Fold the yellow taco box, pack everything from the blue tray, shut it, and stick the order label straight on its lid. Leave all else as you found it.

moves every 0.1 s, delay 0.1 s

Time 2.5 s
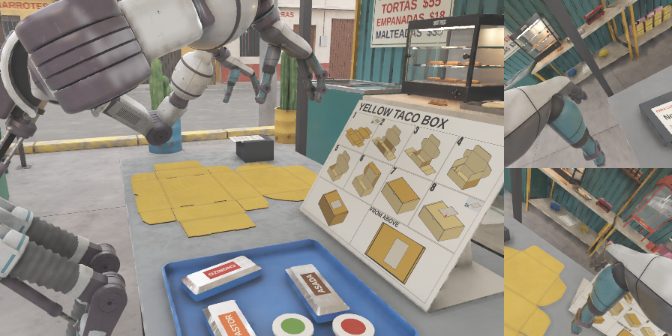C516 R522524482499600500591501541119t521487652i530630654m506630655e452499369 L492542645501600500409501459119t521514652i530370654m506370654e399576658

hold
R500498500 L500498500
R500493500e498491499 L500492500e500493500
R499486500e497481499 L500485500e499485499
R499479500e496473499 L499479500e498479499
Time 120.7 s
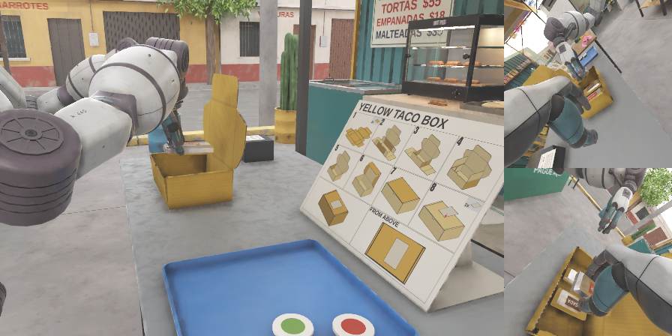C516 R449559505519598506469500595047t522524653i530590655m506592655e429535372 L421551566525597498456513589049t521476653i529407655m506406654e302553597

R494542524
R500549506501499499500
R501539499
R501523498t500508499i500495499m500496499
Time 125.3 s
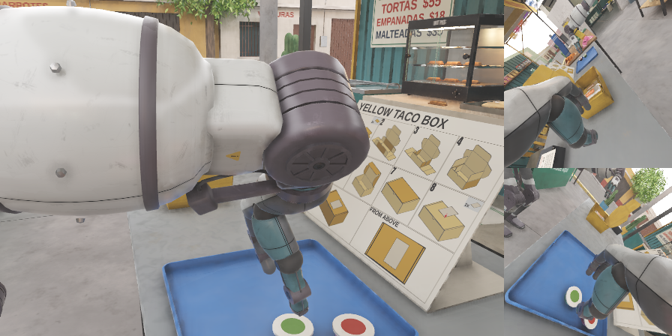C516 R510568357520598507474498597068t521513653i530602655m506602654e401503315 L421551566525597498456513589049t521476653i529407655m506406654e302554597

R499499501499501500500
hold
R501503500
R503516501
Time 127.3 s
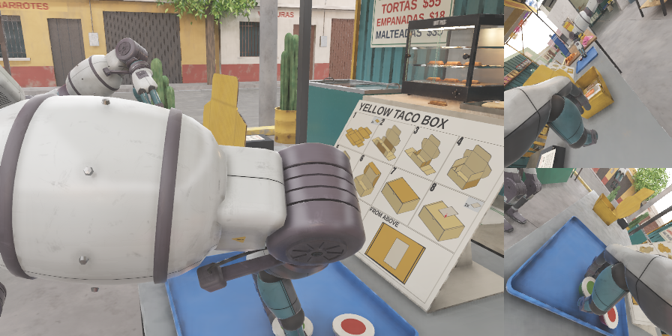C516 R511587358520598505475500597044t522525653i529589655m506591655e403512320 L421551566525597498456514589049t521476653i529407655m506406654e302554597

Rt500508499i500495499m500495499
Rt501517497i500493498m500493498
R500498500t501516497i500492498
R500490500t501516497i500490498m500492498e500492497
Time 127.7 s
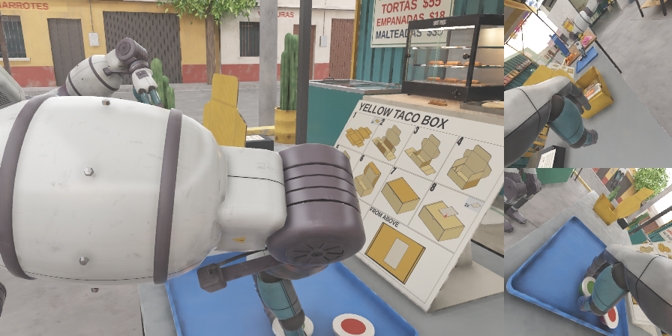C516 R511587358520598505475500597041t522527653i530587654m506590654e403512320 L421551566525597498456514589049t521476653i529407655m506406654e302554597

R500480500t500514497
R500469500
R499464500t500513498i500492499m500493499
R500460500i500493499
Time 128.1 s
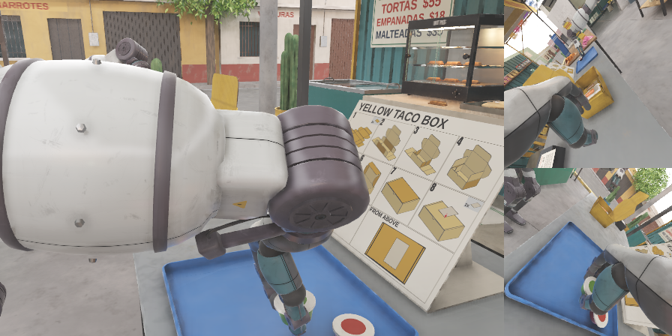C516 R511577358520598505475500597034t522531652i530583654m505588654e403508318 L421551566525597498456514589049t521476653i529407655m506406654e302553597

R500463500t500510498i500495499
R500477500t500507499i500496500m501494499
Rt500506499i500497499m501495498
Rt500505499i499498499
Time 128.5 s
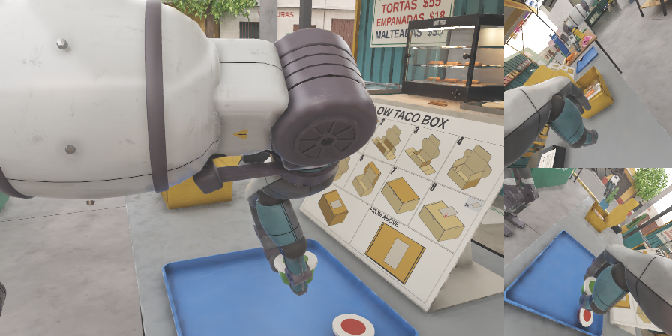C516 R511564358520598505475500597035t522530653i530583654m505588655e402503316 L421551566525597498456514589049t521476653i529407655m506406654e302553597

Rt500504499i499499499m500496498
Rm500496499
Rt500508499i500498500
R493498514500499500500t500510498i500496499m501495499
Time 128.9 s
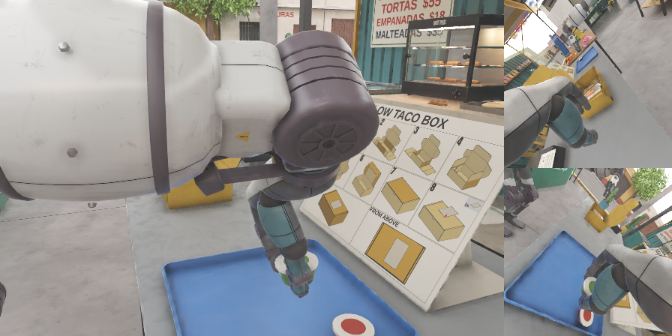C516 R511565358520598505475500597037t522529653i530584654m505588654e402503316 L421551566525597498456514589049t521476653i529407655m506406654e302553597

R483496537t500510498i500495499e492493492
R475495554500498500500m501493498e490491490
R472494559t500510498
R472496560500498500500t500511498i500494499
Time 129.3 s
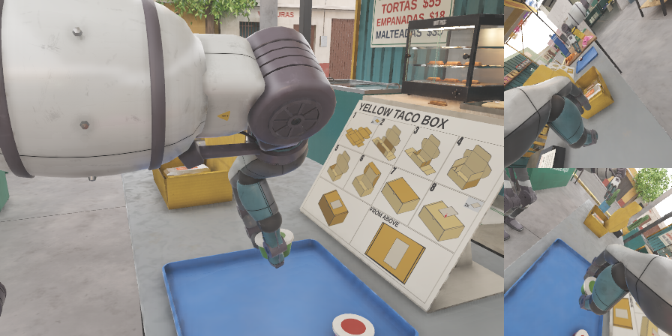C516 R503563375520598505473500596036t522530653i530583654m506588655e400501313 L421551566525597498456514589049t521476653i529407655m506406654e302554597

R473495559501498500500t500513498
R473496559502498500500i500494499m500492498
R472495559501498500500e504506505
R472495559501498500500t500510498i499495499m500493498e508508508
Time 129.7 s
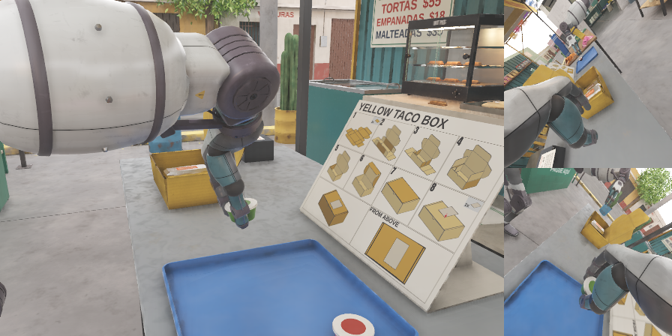C516 R491561401520598505471501596035t522530653i530583654m506588655e399502313 L421551566525597498456513589049t521476653i529407655m506406654e302554597

R473495559501498500500t500508498i499496499m501494498e511512512
R473496560501498501500t500507499i499497500m501495499e513516515
R473494559501498500500t500506499i500498500
R473496558501498500500t500505499i500499500
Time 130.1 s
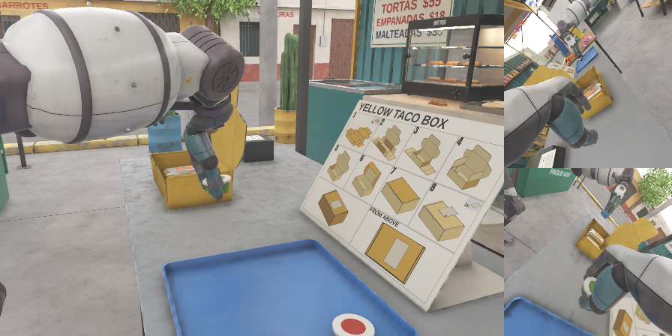C516 R479559427520598506468501595036t522529653i530583654m506588655e404507318 L421551566525597498456513589049t521476653i529407655m506406654e302554597

R473495559501498500500t500504500m500496499
R474495559t499503500i500500499
R476496560501498500500
R482499561t500503499e525521540
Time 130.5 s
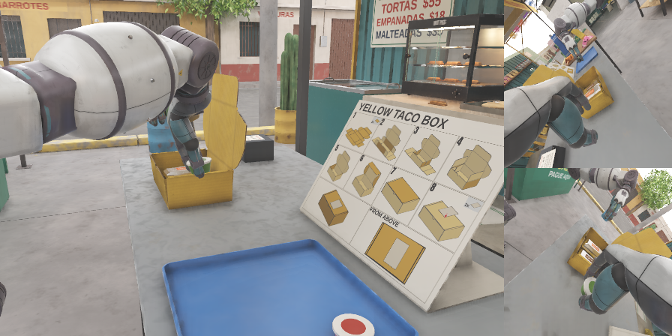C516 R468557453520598507466501594037t522528653i530584654m506588655e412516329 L421551566525597498456513589049t521476653i529407655m506406654e302554597

R490501563t500504499i500500501
R497502564501499500500t500506499i500499501
R500503564t500509499i500497500m500495499
R501506563500499500500t500510498i499496499m500494498
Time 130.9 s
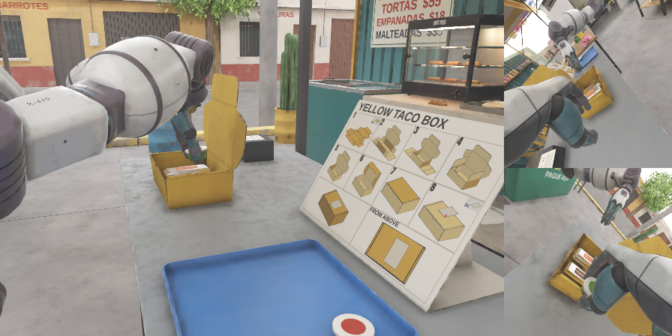C516 R464557481519598507464500593037t522529653i530584655m506588655e423526350 L421551566525597498456513589049t521476653i529407655m506406654e302554597

R501513561i499495499m501493498
R501526547t500507499i500497499
R502544524501499499500t500505499m501494498
R503548506i500498500m500494499
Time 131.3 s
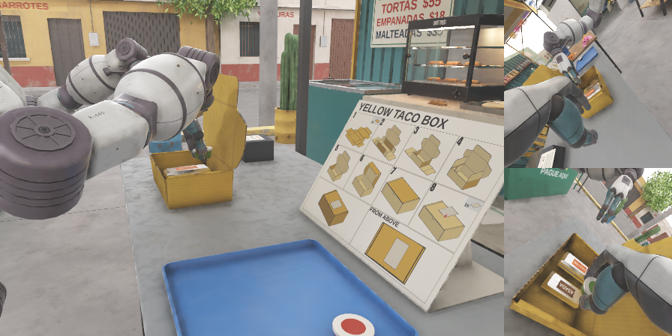C516 R464566504519598507463501593036t522529653i530583654m506588655e431534373 L421551566525597498456513589049t521476653i529407655m506406654e302554597

R502538498i500499500m500495499
R501522497t500503500m500498500
R500510499t500501500i500500499m501500500
R500502500t500499500m500501500
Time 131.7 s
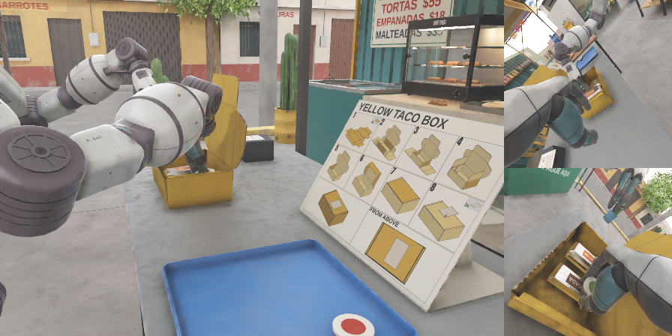C516 R465580504519598508463500593037t522528653i530583655m506588655e427540374 L421551566525597498456513589049t521476653i529407655m506406654e302554597

Ri500501500
Rt500499500i500502501m500501500
Rt500499500m500501500
Rt500495500i500505500m500505499
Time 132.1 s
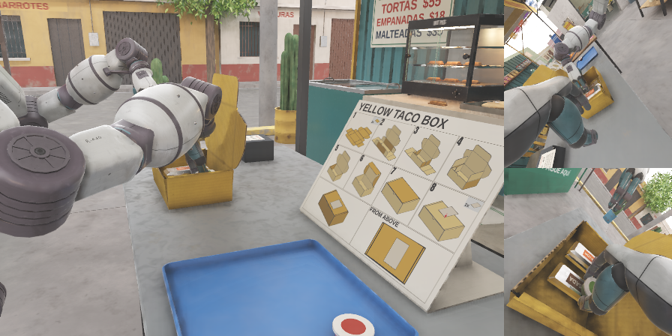C516 R465580504520598508463500593040t522527653i530585655m506589655e426540374 L421551566525597498456514589049t521476653i529407655m506406654e302554597

Rt500492500i500510500m500508499
Rt500490500i500513500m500510499
Ri500511500
hold
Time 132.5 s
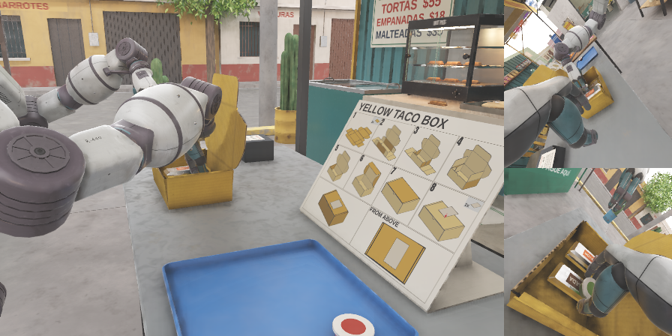C516 R465580504520598508463500593059t522518653i530596655m506598654e426540374 L421551566525597498456514589049t521476653i529407655m506406654e302554597

hold
hold
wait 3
R491475496m500501501e505488493
R483451489500501500500t500499500i500501500m500502501
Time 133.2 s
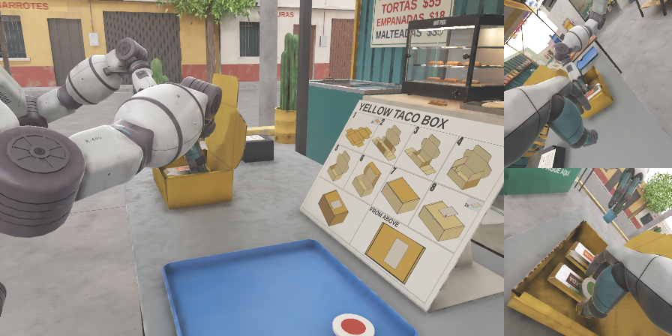C516 R464579504519598508463500593064t522516653i530600655m506600654e426540374 L421551566525597498456514589049t521476653i529407655m506406654e302554597

R485447474500503500500t499498500i500502500m500502500
R488462458500504501500
R497476445500506501500t500499500
R503490438500507501500
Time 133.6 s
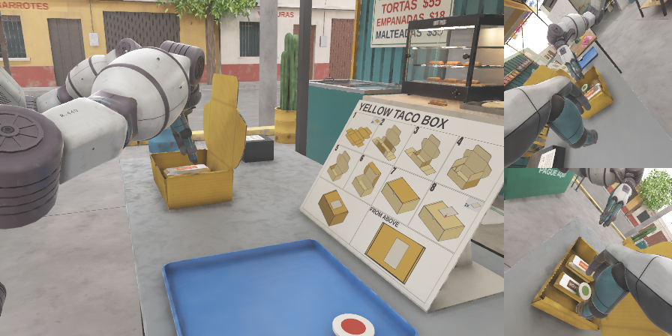C516 R459559490520598507468500595068t521514653i530602655m506602655e427532362 L421551566525597497456514589049t521476653i529407655m506406654e302554597

R507497436500508501500
R511498437500509500500
R517500439499511500500
R524502442499514501500e475471457
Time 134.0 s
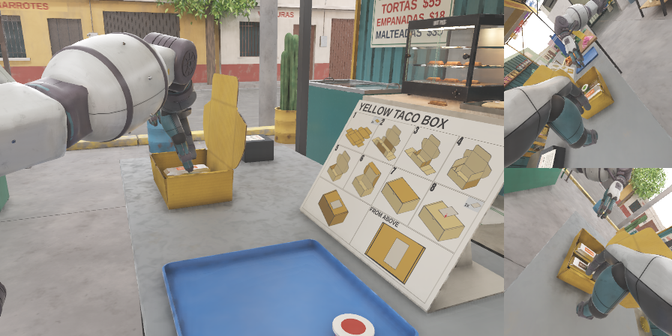C516 R463557463521598505481499598068t522514653i530602655m506603654e415523337 L421551566525597497456514589049t521476653i529407655m506406654e302554596

R530504445500516501500e477471463
R534505447500516500500
R535506448500517500500
R536506448500518500500
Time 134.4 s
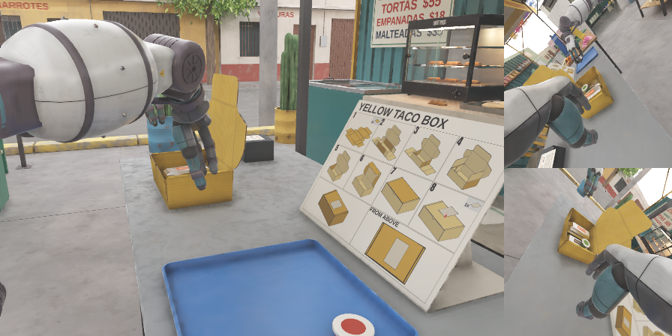C516 R476559438520598500504499600068t522514653i530602655m506603654e405511321 L421551566525597497456514589049t521476653i529407655m506406654e302554597

R537505448499517499500
R536505448499517499500
R536506448500517500500
R536506449500517500500
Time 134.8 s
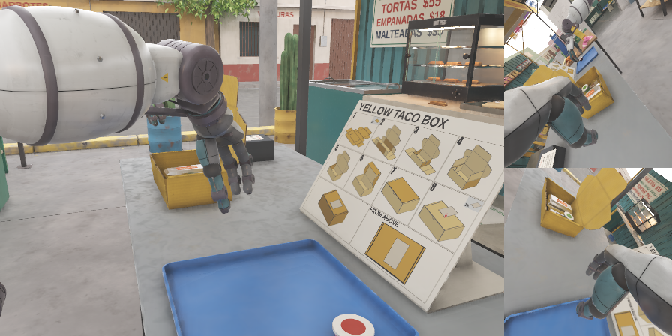C516 R492562415519598494531500595068t522514653i530602655m506603654e398503313 L421551566525597498456514589049t521476653i529407655m506406654e302553597

R536506449499518499500
R537505449499518499500e496489494
R537505448500517499500
R537505448500517499500
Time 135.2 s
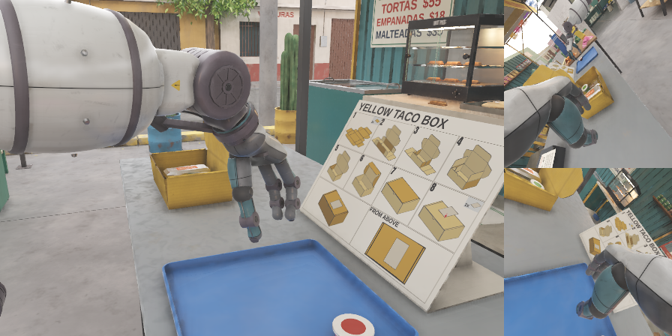C516 R508564392517598489555500584068t522514653i530602655m506603654e396498310 L421551566525597498456514589049t521476653i529407655m506406654e302554597

R536506448499517499500
R536506449499518499500
R537506449499518499500
R534506453499516500500
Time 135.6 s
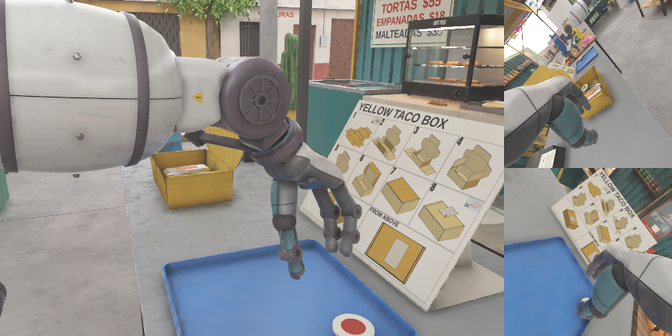C516 R524567369513598485575500566068t522514653i530602655m506603654e396499311 L421551566525597498456514589049t521476653i529407655m506406654e302554597

R521504471499510500500
hold
R500500500
hold
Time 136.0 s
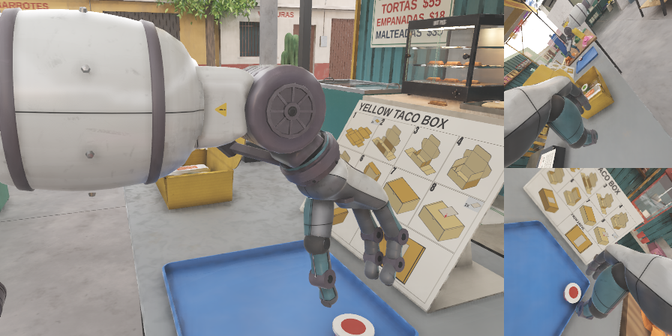C516 R531568358511598484582500557068t522514653i530602655m506603654e399502313 L421551566525597498456513589049t521476653i529407655m506406654e302554597

R500503501
R501516501
R502530500
R502535500
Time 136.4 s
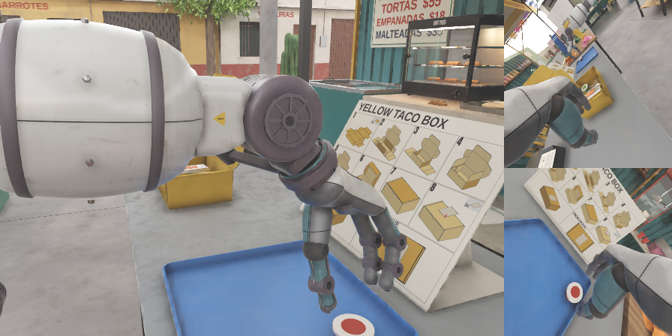C516 R531572358511598483582500557068t522514653i530602655m506603654e399503314 L421551566525597498456514589049t521476653i529407655m506406654e302554597

R501533501e502511506 L500500500
R500525500500500499500
R500517500
R500510500
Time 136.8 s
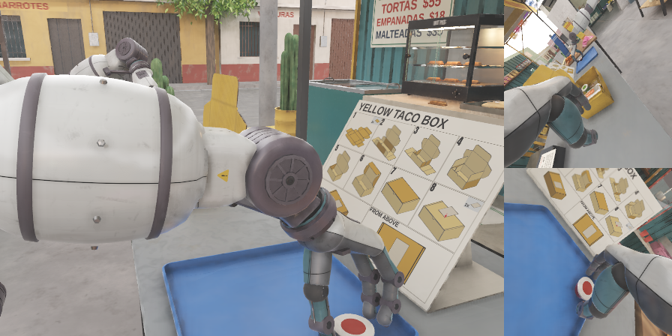C516 R532585358512598483582500557068t522514653i530602655m506603654e400508316 L421551566525597498456514589049t521476653i529407655m506406654e302553597

hold
R500500500
Rt500502500i500498500m500498500
Rt500505500i500495500m500495500
Rt500509500i500492500m500491500
